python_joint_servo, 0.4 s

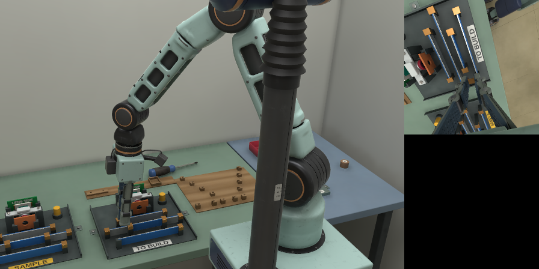R joints -34 22 12 122 -1 32 -41, 318 304 90, 1 10 -100, -100 6 0, 14. Torso joints 383. Base. Camera -694 529 803, 83 -36 -43, -38 -92 3
arm.servo_j([-0.590, 0.381, 0.204, 2.132, -0.022, 0.565, -0.719])
arm.gripper.move(0.014)
torso.move(0.383)
base.move(0.000, 0.000, 0.000)

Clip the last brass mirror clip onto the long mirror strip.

arm.servo_j([-0.647, 0.443, 0.201, 2.137, -0.036, 0.493, -0.712])
arm.gripper.move(0.000)
